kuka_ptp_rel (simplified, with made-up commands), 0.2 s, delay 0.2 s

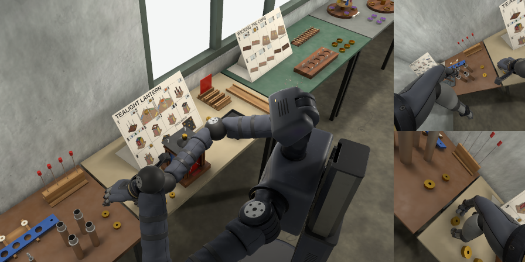R joints 73 -8 -93 74 37 -81 88, 545 156 22, 0 0 -100, 100 -1 0, 40, tips 15 19 124, 23 74 125, 6 74 125, -10 40 65, -21 40 58. L joints 67 63 -18 119 76 -113 38, 443 344 347, 0 0 -100, -100 0 0, 96, tips 15 12 123, 21 -106 124, 4 -106 125, -13 -107 122, -28 -104 102. Torso joints 606. Base. Camera -26 826 1287, 32 -64 -70, -90 -45 0

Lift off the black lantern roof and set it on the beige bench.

R: PTP_REL {A1 3.44, A2 6.19, A3 2.18, A4 9.23, A5 3.14, A6 -2.77, A7 -1.31}
R: GRIP(40.2)
R: SET_little({little_x 0.9, little_y -1.0, little_z 0.8})
